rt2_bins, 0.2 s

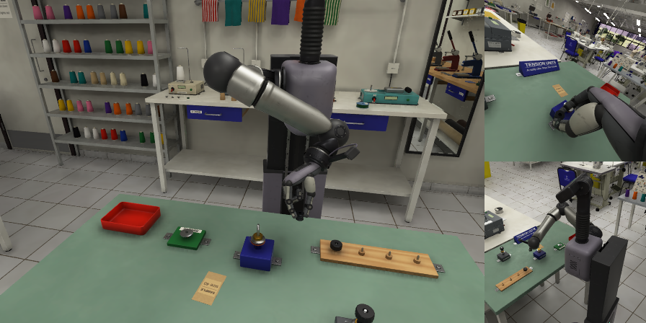R 480 -63 129, 47 7 -88, 20 -98 3, 5, tips 13 27 104, 13 52 105, 5 38 53, -8 36 47. Base. Camera 1029 -161 501, -91 -5 -42, -5 100 0

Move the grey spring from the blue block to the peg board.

0 126 162 119 128 128 148 255 128 128 128 128 128 128 128 128 128 128 128 128 128 128 128
